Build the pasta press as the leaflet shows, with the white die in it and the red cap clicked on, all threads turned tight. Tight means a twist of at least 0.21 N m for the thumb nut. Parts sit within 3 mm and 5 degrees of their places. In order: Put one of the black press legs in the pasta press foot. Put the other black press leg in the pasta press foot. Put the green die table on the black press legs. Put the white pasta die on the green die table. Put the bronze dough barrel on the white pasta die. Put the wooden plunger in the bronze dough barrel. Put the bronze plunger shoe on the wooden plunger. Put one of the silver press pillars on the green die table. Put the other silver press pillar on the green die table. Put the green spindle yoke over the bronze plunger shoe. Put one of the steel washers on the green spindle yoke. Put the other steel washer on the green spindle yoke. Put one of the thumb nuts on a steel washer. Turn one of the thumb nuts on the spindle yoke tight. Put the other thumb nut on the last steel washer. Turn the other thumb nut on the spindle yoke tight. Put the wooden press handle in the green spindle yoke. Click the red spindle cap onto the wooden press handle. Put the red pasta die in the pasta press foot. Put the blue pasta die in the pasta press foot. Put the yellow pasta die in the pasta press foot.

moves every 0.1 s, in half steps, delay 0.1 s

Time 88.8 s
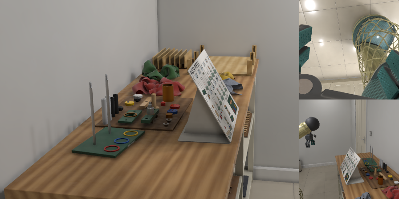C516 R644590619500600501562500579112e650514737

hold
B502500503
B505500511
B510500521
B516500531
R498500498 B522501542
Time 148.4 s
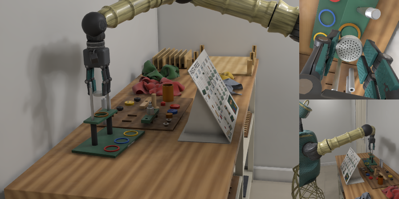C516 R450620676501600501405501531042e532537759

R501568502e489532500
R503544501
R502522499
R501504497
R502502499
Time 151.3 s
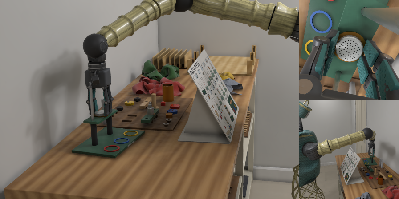C516 R450634676502600500405502531051e530543759

hold
hold
hold
R502468499
R502436499e509472505
R502410499e511464504
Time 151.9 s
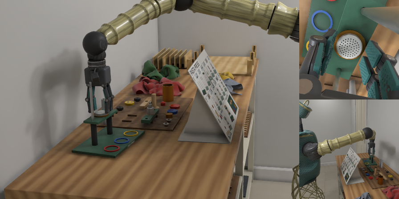C516 R450627676502600500405502531051e530540760

R502398499e514458503
R502392504e517454504
R508398514500498500505e519454514
R523410538e528456540
R537428560502500499509e536464563
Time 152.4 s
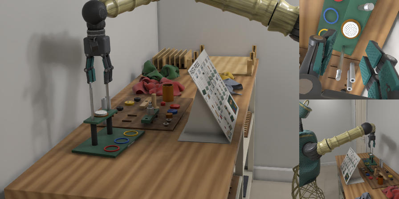C516 R452600680501600500405501530056e536528765

R548454580e542476582
R552476589499500498503e547486593
R553492592e551494598
R553502592e549502592
R555512592502500499500e550510590
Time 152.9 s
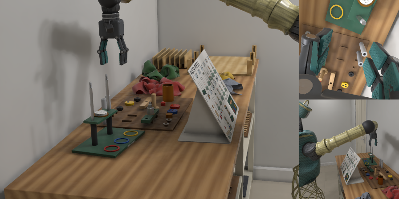C516 R465594704501600499405501531064e548524790

R554520590e554516590
R552530589e552522584
R552536589502500499503e552528580
R552540589
R551538587
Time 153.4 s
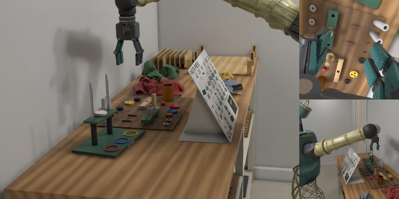C516 R479602729500600500405500531067e563531814

R552538584
R552540584e562544571
R550538585e565548570
R551540587e568552566
R551540587
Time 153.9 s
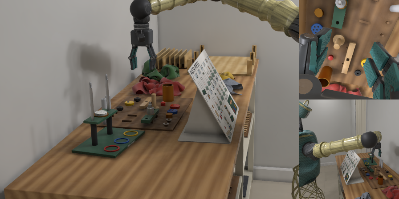C516 R492613753501600500405501531067e580543834

R550538585
R550536585
R552538584
R550538585
R550538585503500501500
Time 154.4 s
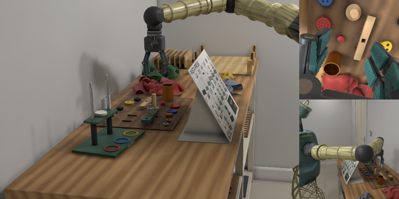C516 R505623777501600500405501530067e601560849

R550536585
R551538582
R540540568
R528540549
R515528524
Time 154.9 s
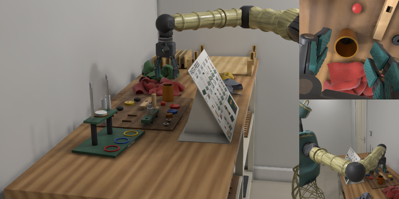C516 R516634798500600500405500530067e620579857

R504514505
hold
hold
hold
hold
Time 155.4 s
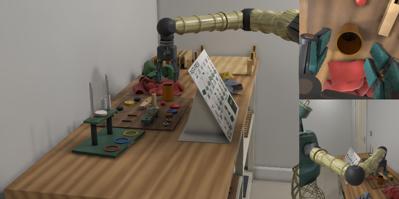C516 R516636799500600501405500530067e620579857

hold
R499498494
hold
hold
hold
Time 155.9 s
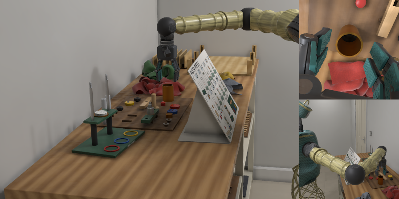C516 R516636798500600501405500530067e620579857

hold
R502520506
R501538508
R500542504498498501500
R500536500
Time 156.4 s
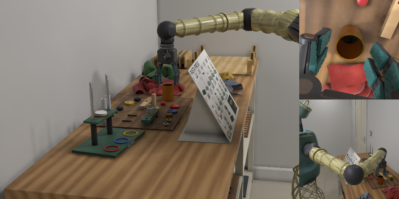C516 R516642799501600500405500530067e621580857

R500524496500500500500
R502512495
R502504495
hold
R500498496
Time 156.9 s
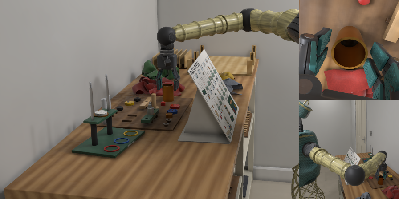C516 R516646799501600500405501530067e620580857

hold
R501498497500500500472
hold
hold
R500502500
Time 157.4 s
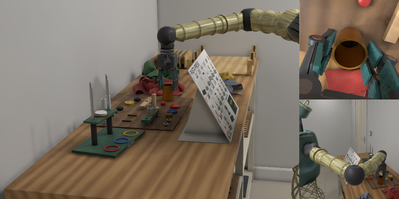C516 R516646798501600500405500530049e620580857

hold
hold
hold
hold
R500484500
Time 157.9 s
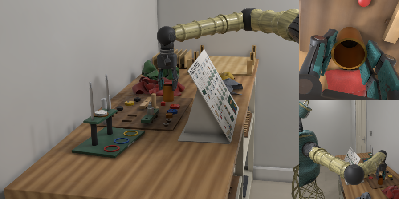C516 R516646798501600500405501530049e620580857

R498464496
R490438482
R481420462
R468424436
R456436414
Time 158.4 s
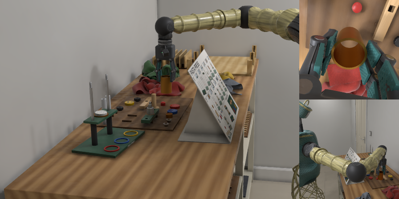C516 R512631792501600500405501530049e613572855

R450444406
R452444405e420428463
R452442405e426438460
R453446407e431442458
R451446408e434444454
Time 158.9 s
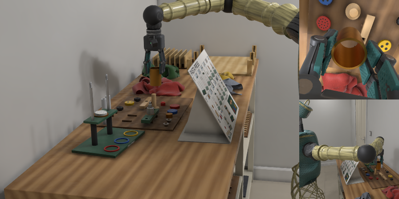C516 R499617768501600500405501530049e590550842

R451448412500500500500e437448451
R452448416e437452447
R451450419
R450450421
R448452426
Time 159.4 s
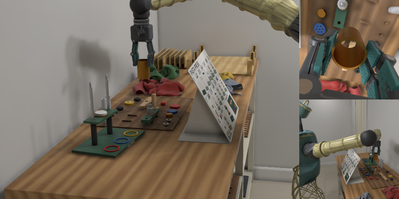C516 R487603742501600501405501530049e572535825

R449450422e445460434
R452446414e445464430
R455446411e448462425
R454446409e449464422
R451452412
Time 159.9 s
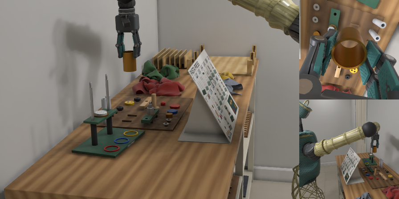C516 R474589720501600501405501530049e558524804

R448460411498500501500
R447470408
R447476403e450488404
R447486403e449500402
R449500407500500500500e451508403
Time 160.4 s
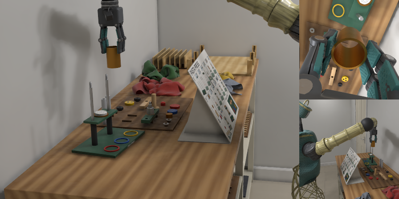C516 R460582694502600500405502530049e545519778

R449520413e454516409
R456540423
R470564446
R485578471
R494584492e484540498
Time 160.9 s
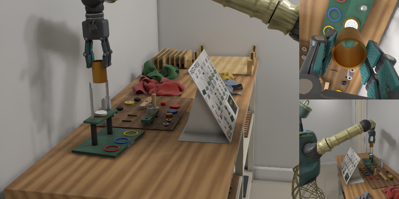C516 R450595676502600500405502530049e535526759

R498586501e486542508
R500582504e488536507
R503568501e492528506
R504546500
R503520501
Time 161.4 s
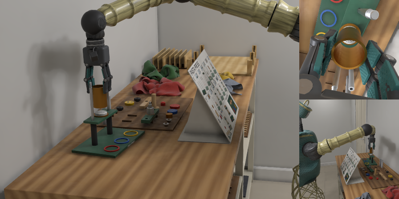C516 R450615676502600500405502530049e532535760

R501504502
hold
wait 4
R501498502
hold
hold
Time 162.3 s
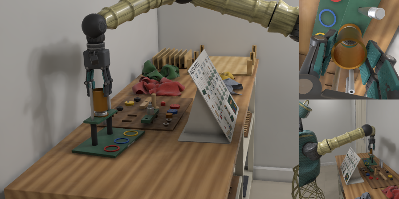C516 R450616677502600500405501530049e532535760

hold
R502498499
R503502497
R503504497501500502500
R501506497
R501506497
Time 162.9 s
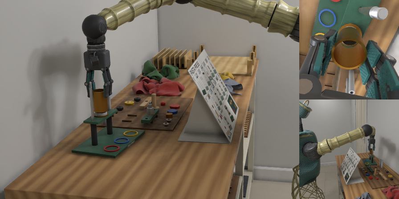C516 R450618676501600500405501530049e532535760

R501506497
R502506499
R502506499
R502506499
hold
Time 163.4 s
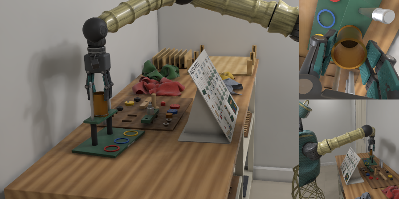C516 R450620676501600500405501530049e532536760

hold
R500498500500500500510
hold
hold
hold
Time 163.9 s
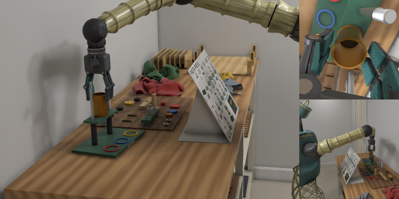C516 R450620676501600500405501530059e532536760

hold
hold
R502472499
R502444499500500500497e508478503
R506418504e513470510
R512408517500500500491e519462518
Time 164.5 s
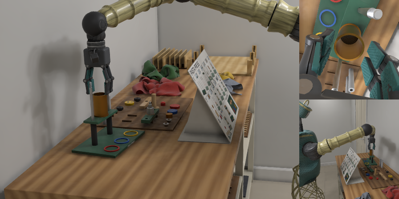C516 R450610676501600500405501530056e533532761

R522412536e529456537
R537430556502500499491e536462558
R547456573e541476578
R551480582500502500496e543486588
R553504586e546496591
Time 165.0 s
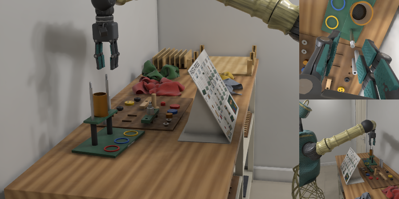C516 R460594693500600500405500530035e543523779

R555520585e545508589
R553534582e540518583
R550542581e541522580
R550548579e542526576
R549548577e545528574
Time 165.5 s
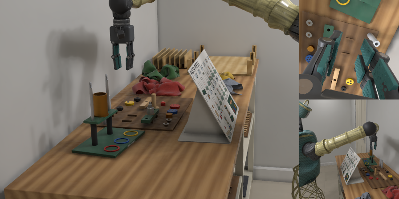C516 R473603716500600500405500531035e555528802

R551548576e546530571
R551546576e551532572
R549548577e552536569
R549548577e552538565
R549548577502500499500e556538563
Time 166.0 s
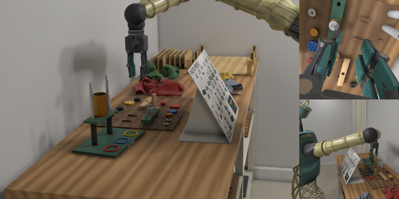C516 R486617738500600500405500531035e568537822

R548548575e558544562
R549548577
R547548573
R537546556
R525542537
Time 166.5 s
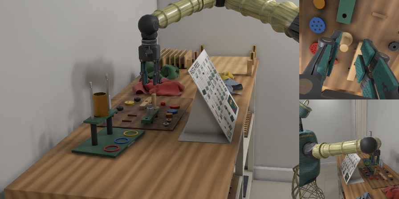C516 R498630758500600500405500531035e584549838

R512528517
R504514505
R502504499
hold
hold
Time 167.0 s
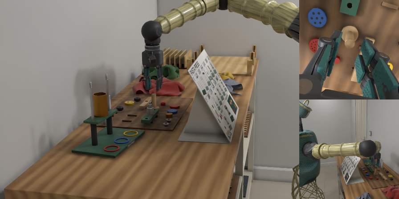C516 R499634760501600501405500531035e585551840

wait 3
R499500498
R498500496
hold
hold
R502498499
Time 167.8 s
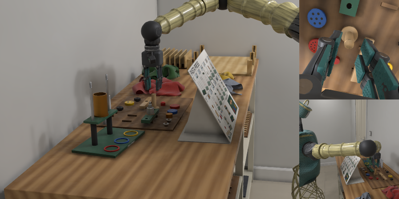C516 R499634760501600501405500531035e585551839

hold
R502506499
R500520500501500502500
R500528500
R502528499
R502520499
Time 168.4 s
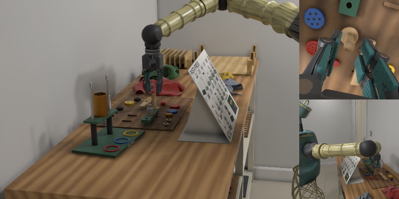C516 R499640760500600501405500531035e584552839

R502512499e498512501
R499506498e502512504
R500504500e500502500
hold
hold
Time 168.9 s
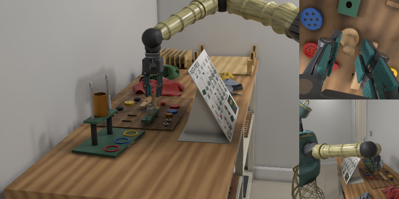C516 R499642760500600501405500531035e584553839

hold
R501500497500498500474
hold
R502498499500500500500
hold
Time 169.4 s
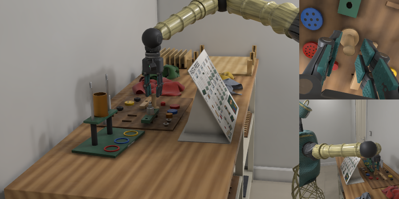C516 R499642760500600501405500530035e584553839

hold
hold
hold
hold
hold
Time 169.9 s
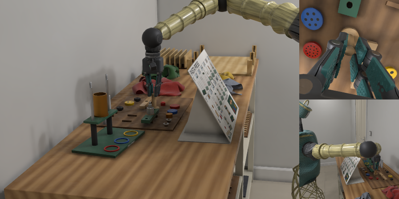C516 R499642760500600501405500530016e584553839

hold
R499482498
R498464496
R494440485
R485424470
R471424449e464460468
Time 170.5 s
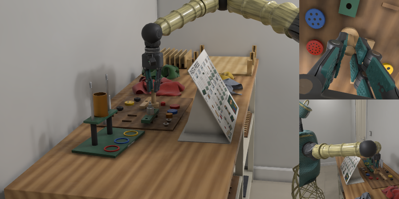C516 R498632758499600500405499530017e583548838

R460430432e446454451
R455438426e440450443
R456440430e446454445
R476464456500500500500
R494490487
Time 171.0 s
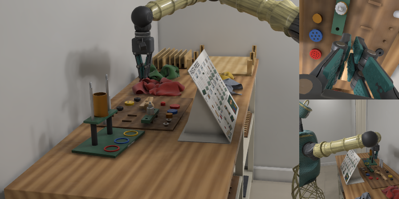C516 R488615741500600501405500530007e571537825

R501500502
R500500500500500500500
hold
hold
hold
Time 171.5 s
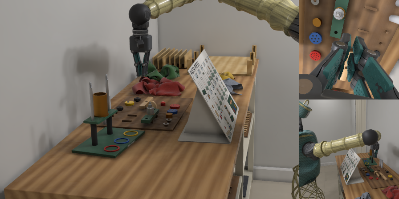C516 R488615740500600502405500530007e570537824

R506508515491500504506
R512520528479500507500
R516528537470498511500
R518530540466498513503
R517532543465500511500
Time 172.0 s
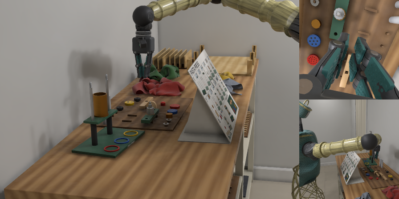C516 R490619746495599485404500529016e583548838

R518532540465500511503
R518532542466498513500
R518530542466498513503
R519530544465500511500
R517532545465500511503
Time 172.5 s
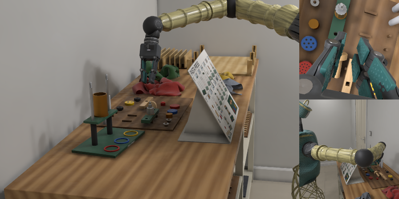C516 R494628758486588454404500528022e604567851

R517534545464498511500
R518534542466498513500
R515542535472500510500
R509548526475500509500
R507552517485500505500
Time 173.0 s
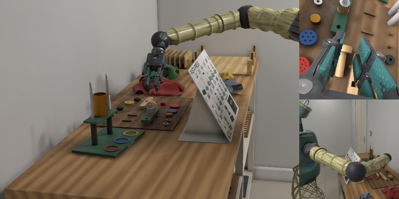C516 R498639769480568430404500528026e619578857

R505544507494500502503
R504524498498500501500
hold
R500498491
hold
